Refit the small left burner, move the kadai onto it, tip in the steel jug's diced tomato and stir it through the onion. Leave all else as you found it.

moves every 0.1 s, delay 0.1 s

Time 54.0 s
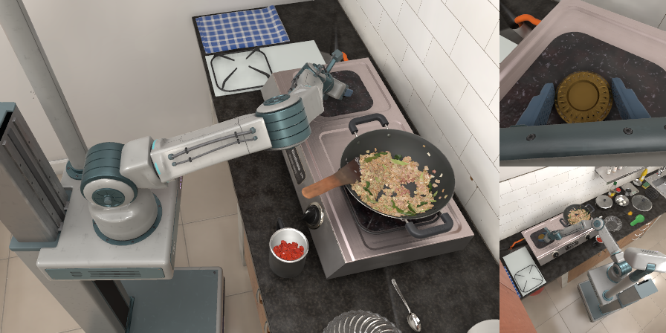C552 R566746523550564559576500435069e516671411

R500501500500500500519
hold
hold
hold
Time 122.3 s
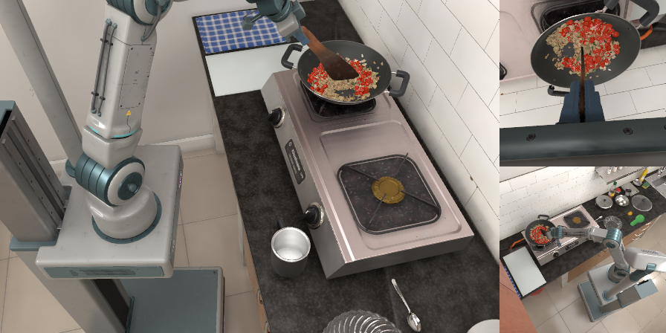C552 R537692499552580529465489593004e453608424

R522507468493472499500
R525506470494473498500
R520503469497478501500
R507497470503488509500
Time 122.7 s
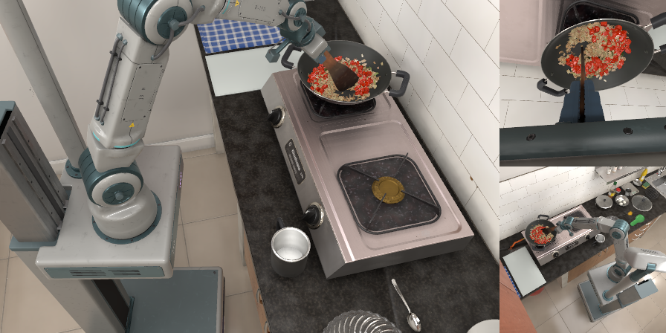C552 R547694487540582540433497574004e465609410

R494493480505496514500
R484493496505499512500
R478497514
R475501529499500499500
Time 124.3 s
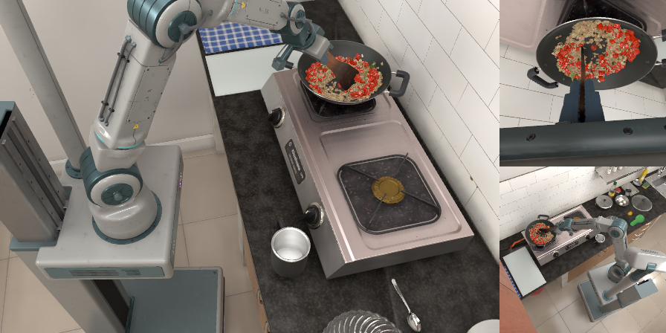C552 R547695487542582540431501572004e466609409

R492490478507499517500
R484493494505499513500
R478496510503499508500
R475499527500500501500
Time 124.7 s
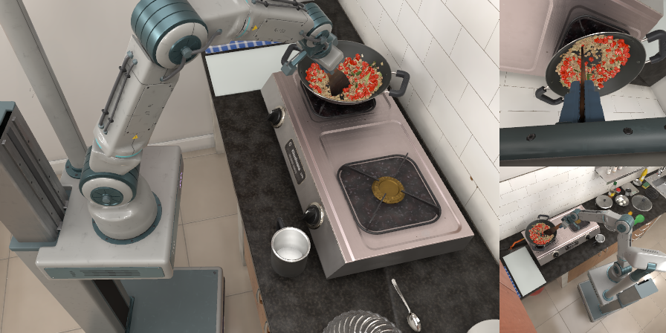C552 R542692483526585546432482571004e467609402

R476503538497500494500
R481506541494500488500
R488508540493500485500
R497510535494500483500
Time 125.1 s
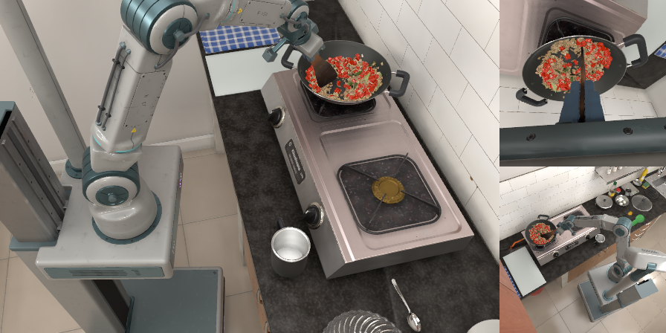C552 R534694497537584540431495572004e460608415

R506511528494499483500
R514509512495499486500
R521506495496499490500
R525501476499500497500
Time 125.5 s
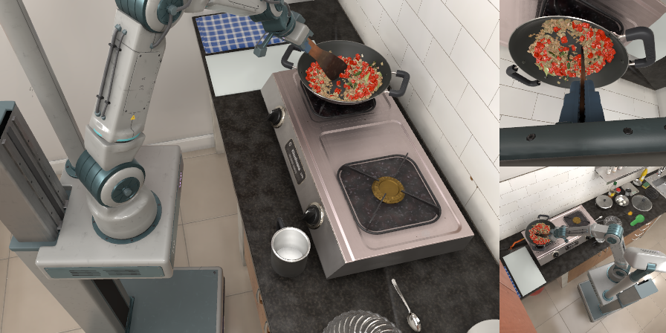C552 R538698505555576535431517571004e457610427

R524497464502501504500
R519493459505501511500
R513490458506501515500e516497460
R506488463506501517500e510498465
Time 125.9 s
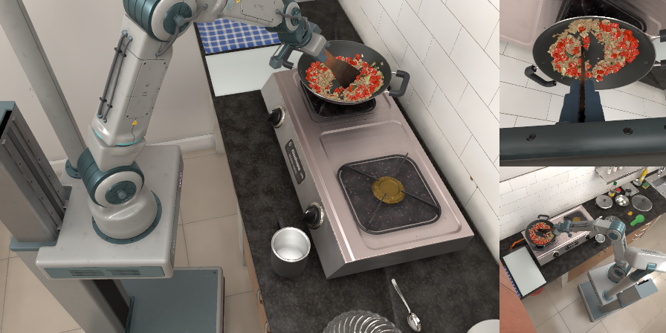C552 R547696489544581539430504572004e464609413

R497489470507500517500e508499469
R489491483507499515500
R482494499505499511500
R477497518
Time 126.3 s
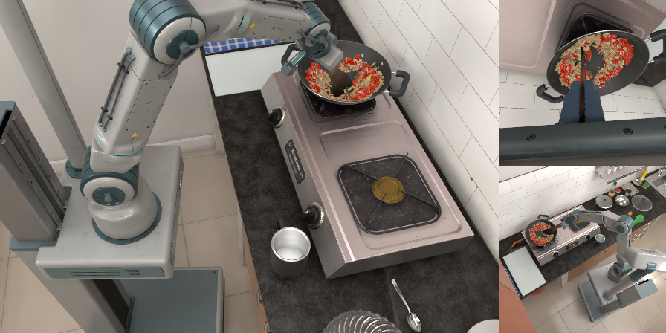C552 R545693481528585545431484571004e466609403

R475501533499500498500
R478505541495501491500
R483508544493501485500e487500534
R492509542493500482500e489504536
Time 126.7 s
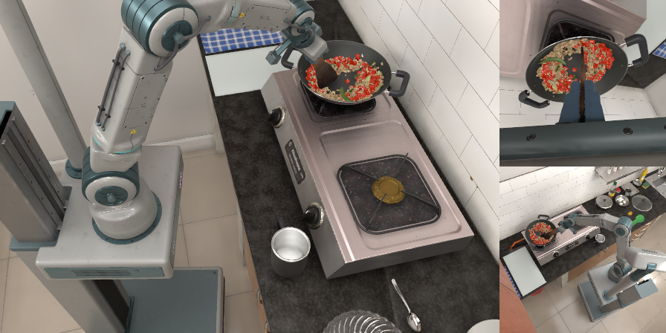C552 R535693494534584542431492572004e461608414

R502511533493499481500e490507539
R512510517494499484500e492507532
R520507500496499489500e497505519
R525502482e506502499
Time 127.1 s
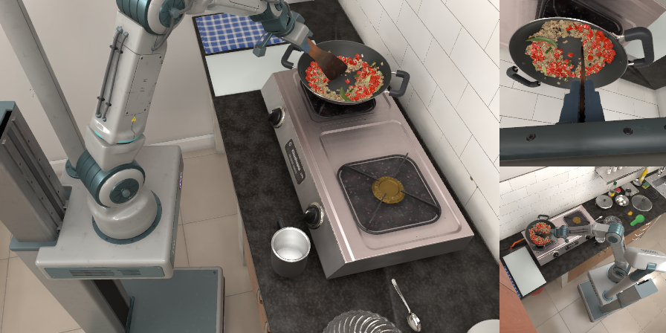C552 R536698506553577535431515571004e457610427

R525498468501500502500
R520494459504500509500
R514491457506501515500e516496458
R508490466506501514500e509497469
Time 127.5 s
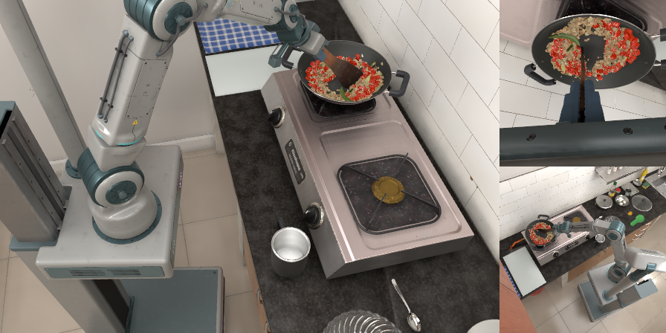C552 R546697493548579537431509571004e465610413

R503494484503500507500
hold
R500500500
hold
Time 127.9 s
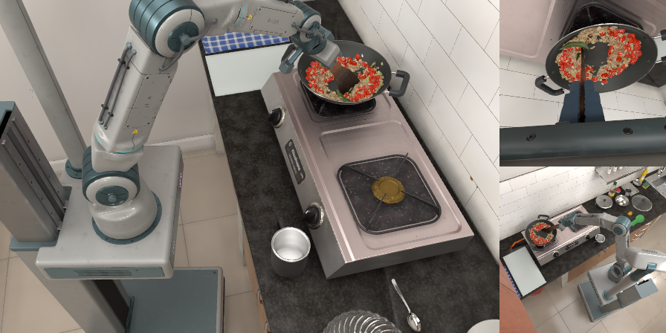C552 R548695486541582540430500572004e466609409

hold
hold
R500499499
hold
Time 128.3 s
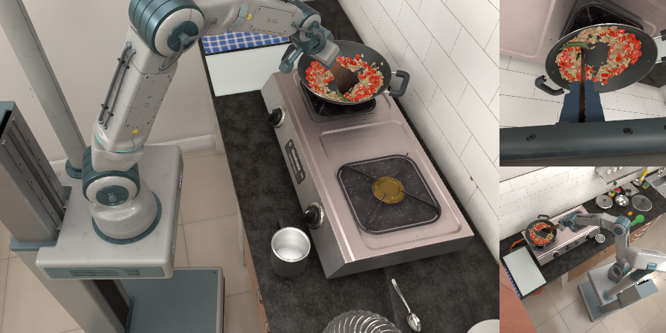C552 R548695486541582540430500572004e465609409

hold
hold
hold
hold
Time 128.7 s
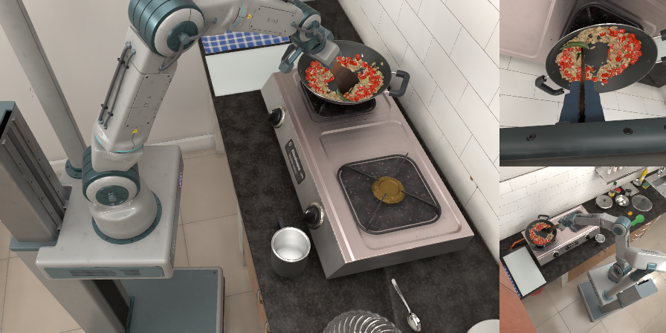C552 R547694486541582540430500572004e465609409

hold
hold
R497477491503511502500
R495457482506520504500
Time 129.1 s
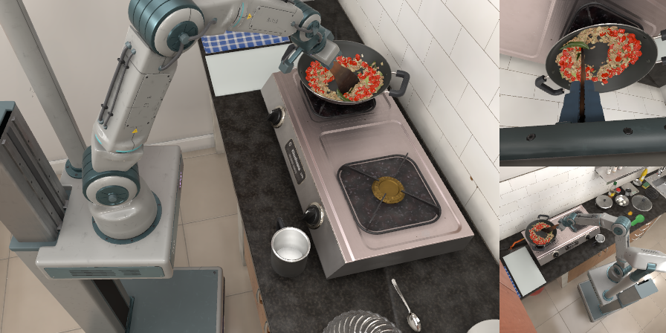C552 R547694486541582540432499573004e463608409

R493462479507524504500
R495485479507522504500
R505506474509514505500
R511516468511505505500
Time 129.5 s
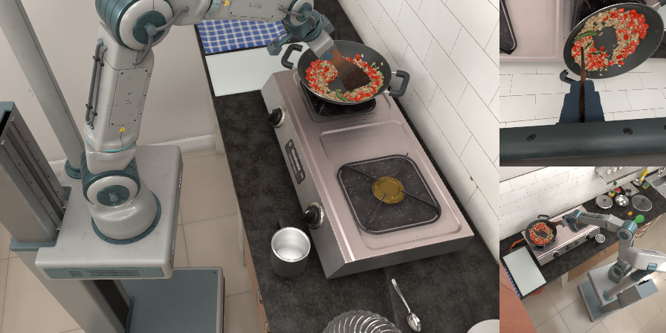C552 R546683475547581535460484590004e453604406

R509516477508500503500
R502514496
R494517515500500500500
R490521523
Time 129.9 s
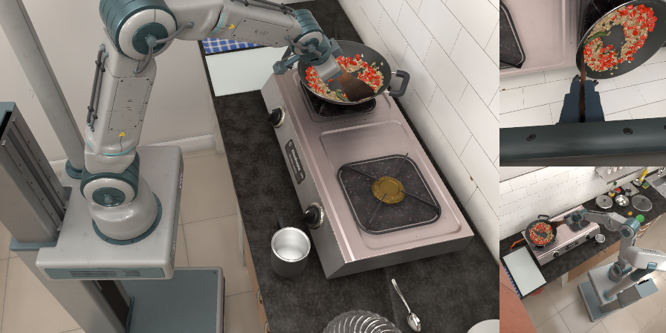C552 R548689470545580541461476589004e457605403

R487520530
R484515536
R483508540
R483501539499500500500
